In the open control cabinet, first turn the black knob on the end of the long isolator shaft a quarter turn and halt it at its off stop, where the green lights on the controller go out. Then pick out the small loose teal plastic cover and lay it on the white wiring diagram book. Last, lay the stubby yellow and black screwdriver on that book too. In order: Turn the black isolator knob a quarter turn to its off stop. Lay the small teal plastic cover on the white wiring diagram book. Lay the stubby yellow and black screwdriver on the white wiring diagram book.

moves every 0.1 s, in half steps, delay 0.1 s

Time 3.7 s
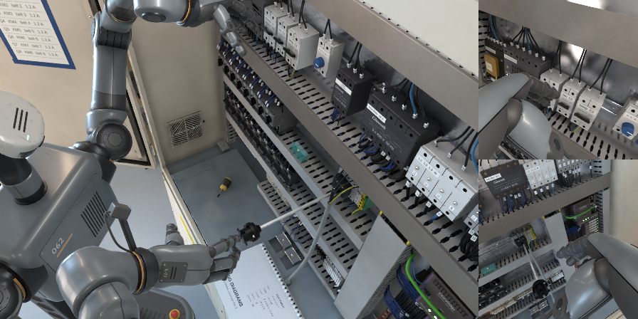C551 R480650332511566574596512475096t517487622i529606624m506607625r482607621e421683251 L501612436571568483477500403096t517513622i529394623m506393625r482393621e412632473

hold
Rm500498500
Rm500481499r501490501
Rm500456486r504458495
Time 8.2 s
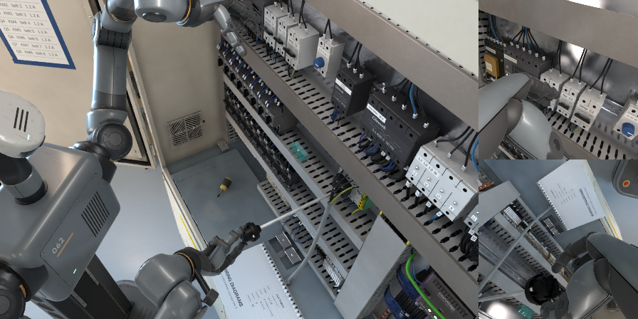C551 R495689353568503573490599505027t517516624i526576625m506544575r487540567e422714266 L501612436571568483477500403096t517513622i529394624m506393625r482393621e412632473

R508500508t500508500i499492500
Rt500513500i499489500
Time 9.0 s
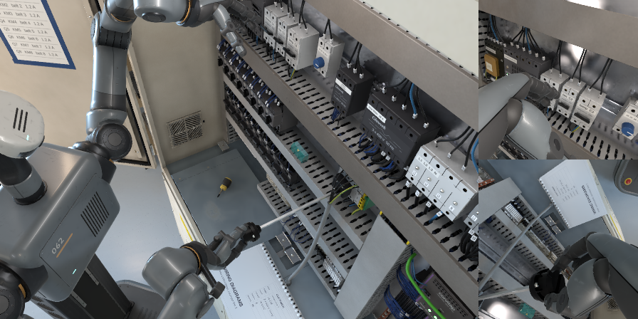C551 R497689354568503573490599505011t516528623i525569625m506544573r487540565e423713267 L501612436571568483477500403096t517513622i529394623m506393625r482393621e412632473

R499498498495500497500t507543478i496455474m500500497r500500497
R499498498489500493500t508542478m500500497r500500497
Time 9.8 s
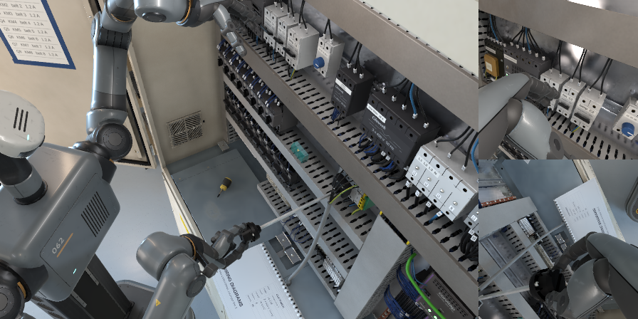C551 R497690355569514571505597476010t516530623i526569624m506544566r487541558e428703265 L501612436571568483477500403096t517513622i529394623m506393625r482393621e412632473

R498496499444500469500m500501498r500501499
R498494501442500468500i496454474m500501498
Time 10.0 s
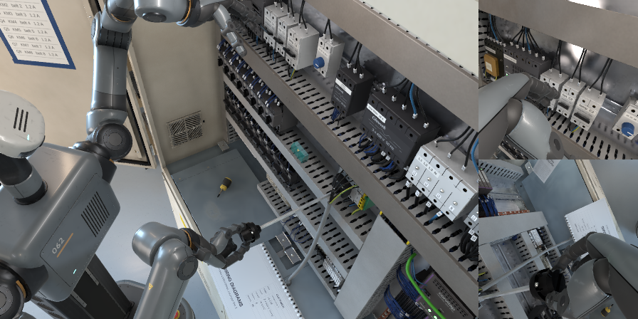C551 R497690354571521567514589457010t515531622i526570624m506544565r487541557e431696264 L501612436571568483477500403096t517513622i529394623m506393625r482393621e412632473

R498494501442500468500e528444511
R498494501443500467500
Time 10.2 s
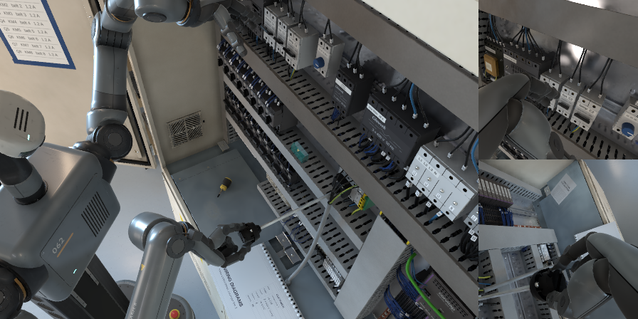C551 R497690354573526563521579443010t515531622i526570624m506545564r487542557e433693265 L501612436571568483477500403096t517513622i529394624m506393625r482393621e412632473

R495494505444498467500e523412506
R494494507444496469500e522382510
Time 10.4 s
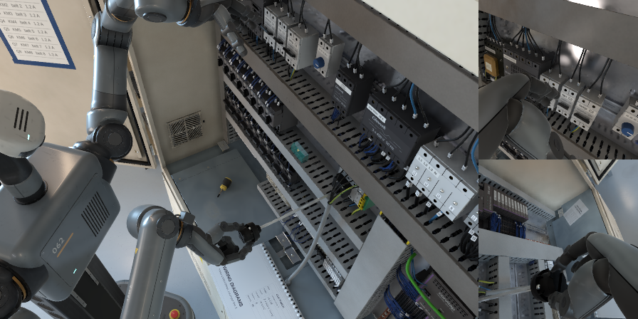C551 R497691354577532555531557424009t512532622i526570624m506545563r487542557e438681267 L501612436571568483477500403096t517513622i529394624m506393625r482393621e412632472

R494494509446496469500t513539479r500501500e517372523
R492496508447496472500e512380534
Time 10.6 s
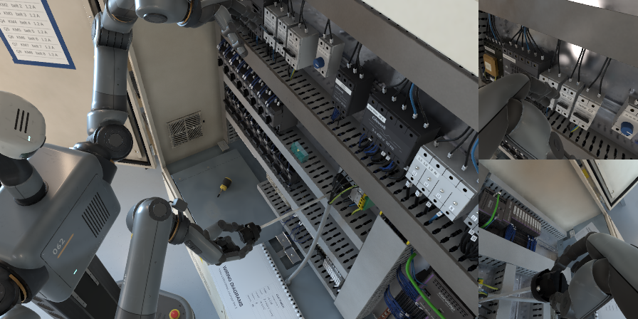C551 R498691353581534548536536414008t509532621i526569624m506545563r486542557e440668269 L501612435571568483477500403096t517513622i529394623m506393625r482393621e412632472

R491494510453496475500e508396541
R492494508460496479500e504414549
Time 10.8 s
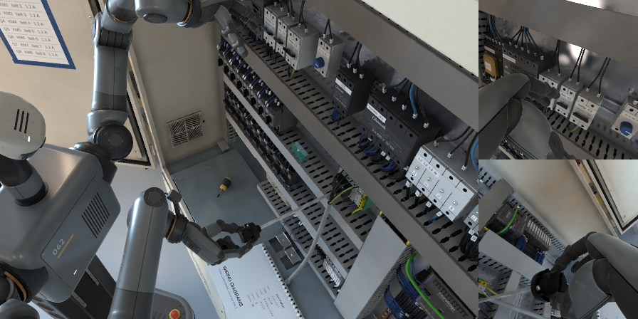C551 R498691353584534542539515409009t513532622i526571624m506545563r486543557e441657274 L501612436571568484477500403096t517513622i529394623m506393625r482393621e412632472

R494492509468498481500t511537480i496451473e502426548
R494490509472498482500t507538479i496451474e501438546
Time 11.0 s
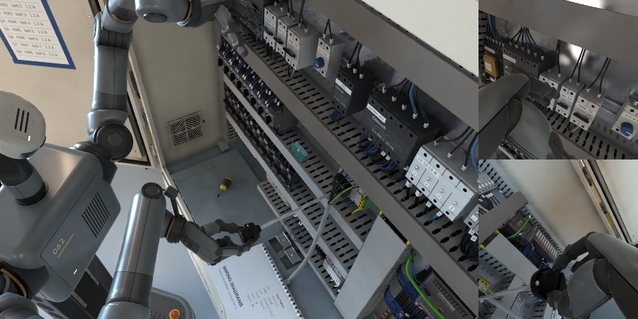C551 R497691353586534537540500408009t516533622i526572625m506545563r486543557e441649279 L501612436571568483477500403096t517513622i529394623m506393625r482393621e412632473

R496492507478498488500e499456535
R496492507484498492500e497468526
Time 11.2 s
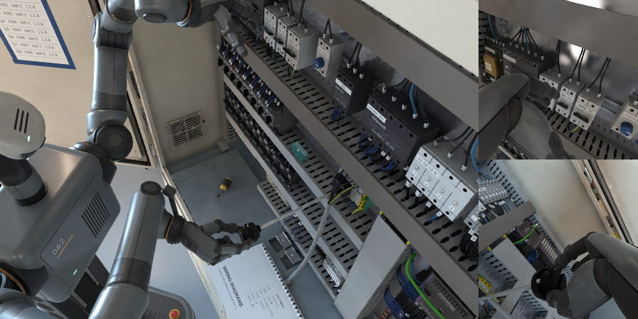C551 R497691353588533534540489409009t516533622i526573625m506545563r486543557e441644283 L501612435571568484477500403096t517513622i529394624m506393625r482393621e412632473

hold
hold
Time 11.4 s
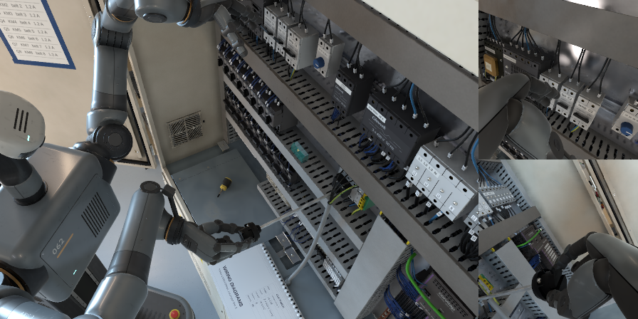C551 R498691353589533533540485409010t516533622i526573625m506545563r486543557e441643284 L501612436571568483477500403096t517513622i529394624m506393625r482393621e412632473

hold
Lm500501500
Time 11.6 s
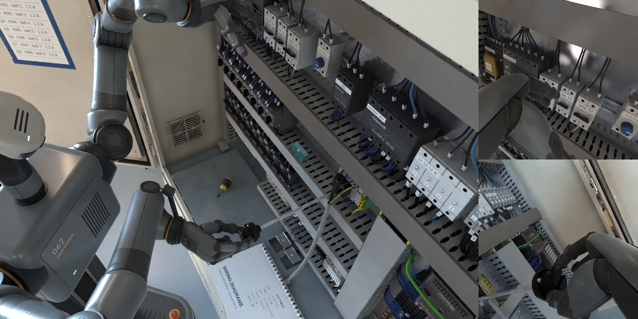C551 R498691353589533533540485409010t516533622i526573625m506545563r486543557e441643284 L501612436571568484477500403096t517513622i529394624m506393625r482393621e412632473

Lm500515500r501508501
Lm500547486r503537497
R496494507497498497500 Li500501500m500555466r505562472
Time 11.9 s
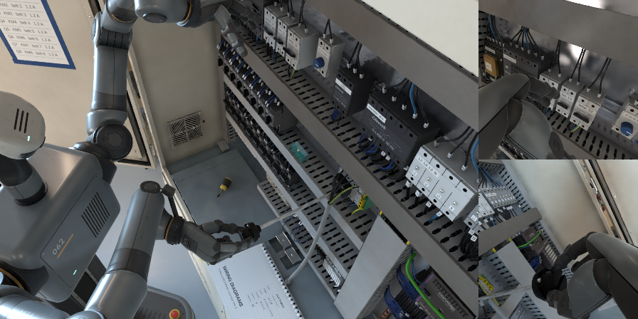C551 R498691353589533533539485409010t516533622i526573625m506545563r486543557e441643284 L501612436571568484477500403096t517513622i529394624m506402625r482398622e412632473

Lm500544454r504556453
Lm500520464r502529451
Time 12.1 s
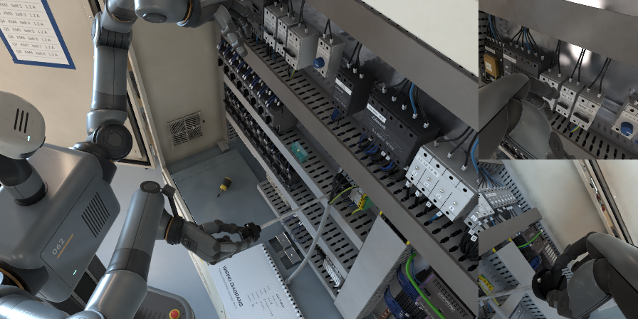C551 R498691353589533533539484409010t516533622i526573625m506545563r486543557e441643284 L501612436571568483477500403081t517513622i529394624m506437612r485431617e412632473

Lm500506482
Lm500501494r500500490
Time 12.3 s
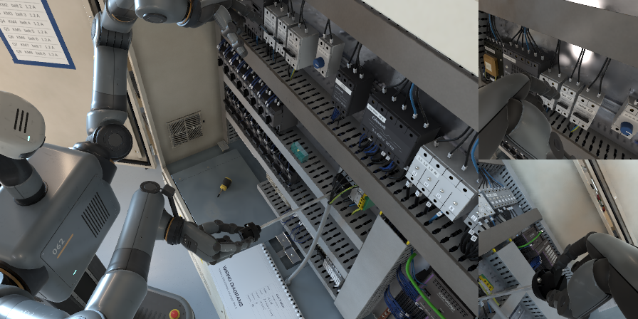C551 R498691353589533533539484410010t516533622i526573625m506545563r486543557e441643284 L501612435571568483477500403071t517513622i529395624m506456579r487460573e412632473

Lm500500498r500500496
R497498503500500500500 Lr500500498
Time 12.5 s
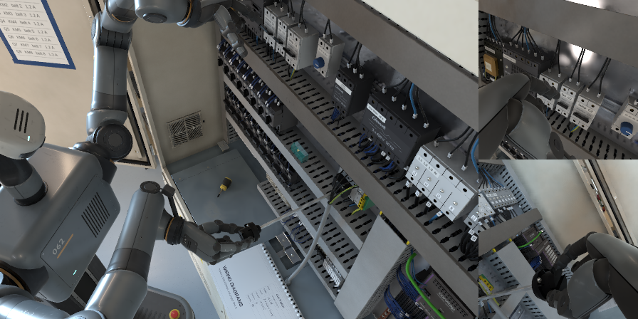C551 R498691353589533533539484410010t516533622i526573625m506545563r486543557e441643284 L501612435571568483477500403071t517513622i529395624m506456576r487460569e412632473

hold
hold
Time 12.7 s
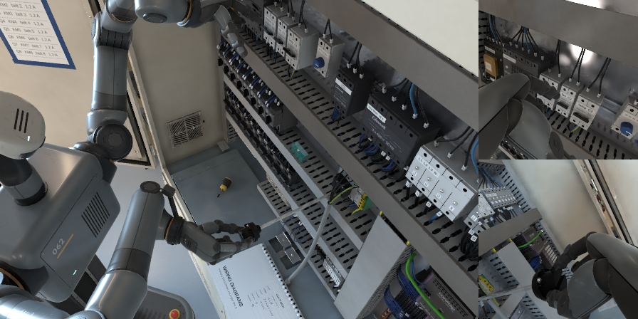C551 R498691353589533533539485409010t516533622i526573625m506545563r486543557e441643284 L501612436571568483477500403071t517513622i529395624m506456575r487460567e412632473

hold
R498498501500500500500
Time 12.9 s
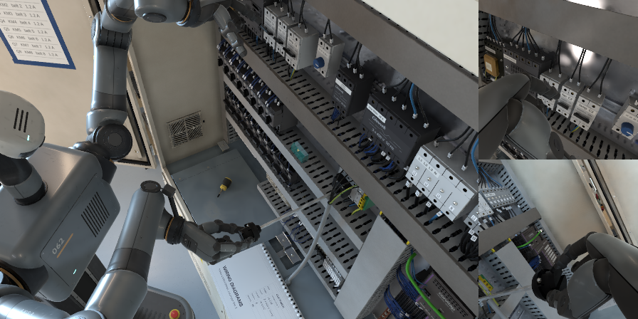C551 R498691353589533533539485409010t516533622i526573625m506545563r486543557e441643284 L501612436571568483477500403071t517513622i529395624m506456575r487460567e412632473

hold
hold
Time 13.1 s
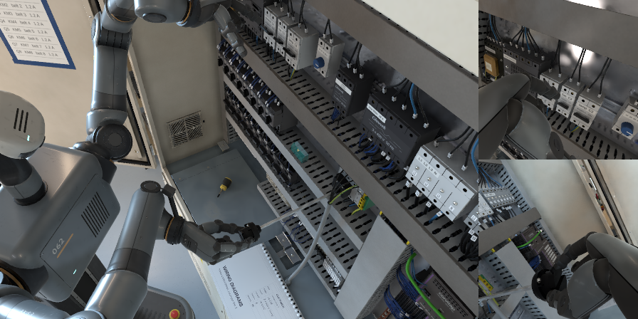C551 R498691353589533533539486409010t516533622i526573625m506545563r486543557e441643284 L501612436571568483477500403071t517513622i529395624m506456575r487460567e412632473

hold
R498500501500500500500t506538479
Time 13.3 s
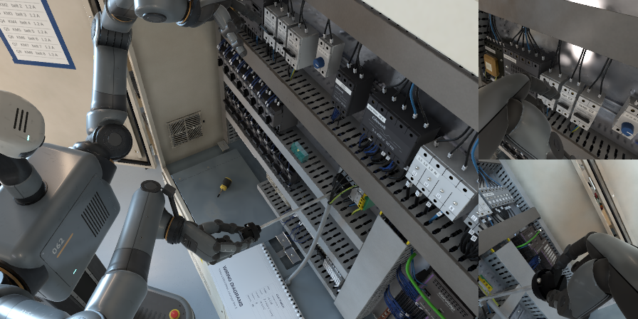C551 R498691353589533533539486409009t516533622i526573625m506545563r486543557e441643284 L501612436571568483477500403071t517513622i529395624m506456575r487460567e412632473

hold
hold
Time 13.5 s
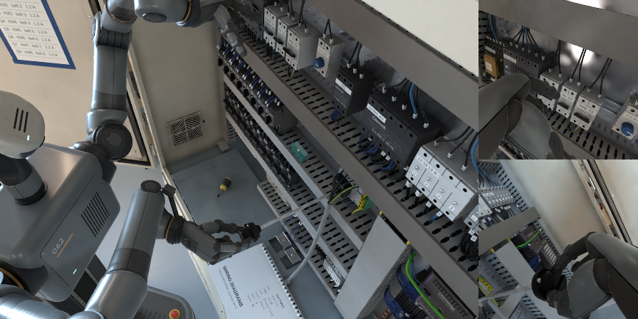C551 R498691353589533533538487409009t515533622i526573625m506545563r486543557e441643284 L501612436571568483477500403071t517513622i529395624m506456575r487460567e412632473

hold
Rt505531486i497458482
Rt502513496i499483496
Rt500499500i500501500
hold
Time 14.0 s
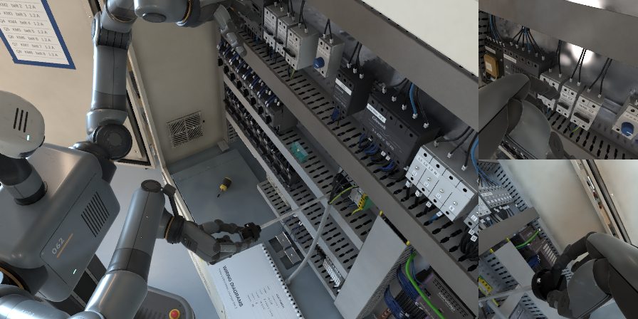C551 R497691353589533533538487409011t515532622i526573625m506545563r486543557e441643284 L501612436571568483477500403071t517513622i529395624m506456575r487460567e412632473

Rt499499500i500502500
R500498500t500498500i500501500
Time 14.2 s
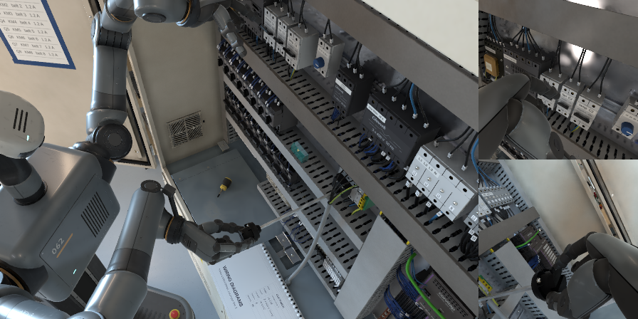C551 R497691353589533533539487409013t515531622i526576625m506545563r486543557e441643284 L501612436571568483477500403071t517513622i529395624m506456575r487460567e412632473

Rt500494500i500504500m500500501r500500501
Rt501488501i501505500m500499505r500499505
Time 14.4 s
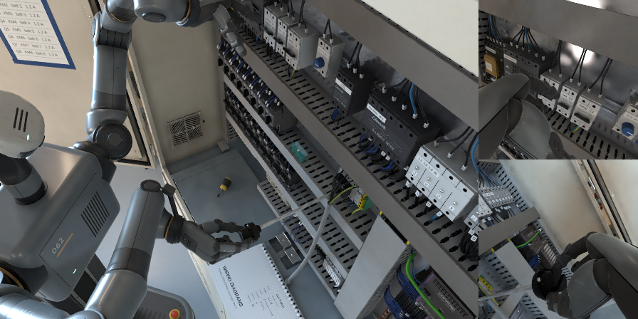C551 R497690353589533533539486409014t515530622i526576625m506545563r486543557e441643284 L501612436571568483477500403071t517513622i529395624m506456575r487460567e412632473

Ri500504500m500498507r500497507
Rt501492501i500500499m500498508r500498507
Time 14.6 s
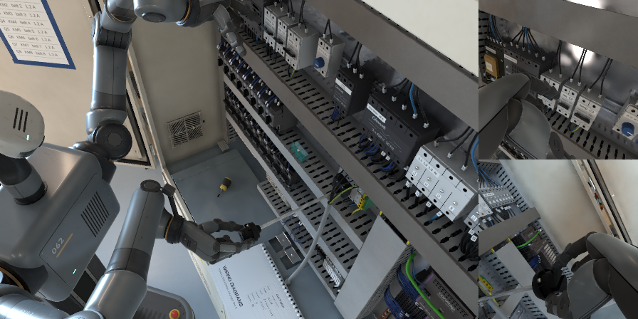C551 R497690353589533533539486409022t516523622i527580625m506544566r487542559e441643284 L501612436571568483477500403071t517513622i529395624m506456575r487460567e412632473

R498500499t501493501i500501500m500500506r500499505 Lt500497501i500502501
R485496496495498497500i500499500m500501504e493478504 L501504498494494498500
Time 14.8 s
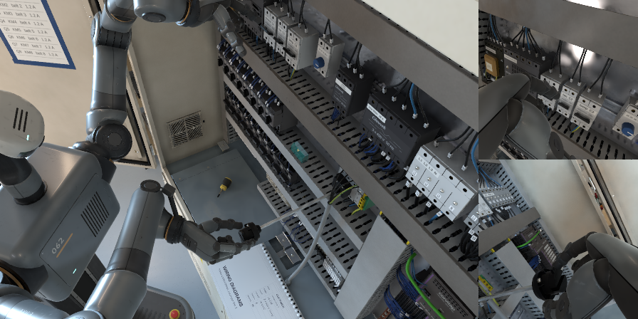C551 R497690353589533533539486409026t516519623i527580625m506543571r487541564e441643284 L501612436571568483477500403071t517513622i529395624m506456575r487460567e412632473

R468490490492496498500t500496500m500501503r500500502e482458506 L503512497485488496500t500498500i499505501
R458494477493496504500t500495500i500501500e469446498 L503520495477482494500t500499500i500504501
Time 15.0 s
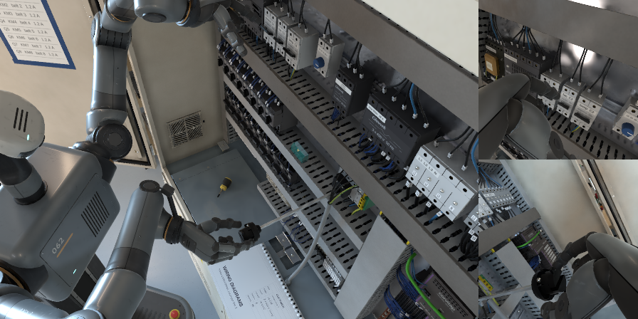C551 R495690353589532533540483410030t517515624i527580625m506544574r487541566e439639284 L501613436572567483480497402068t517511623i529397624m506456575r487460567e413632472

R460506465493498513500t500497500i500501500e460440494 L506526493469478492500t500490503i499513502m500500499r500500499
R465526452490498522500t500494500i500505500e454440488 L511534488463474490500t500495501i500502500m500500499r500501500
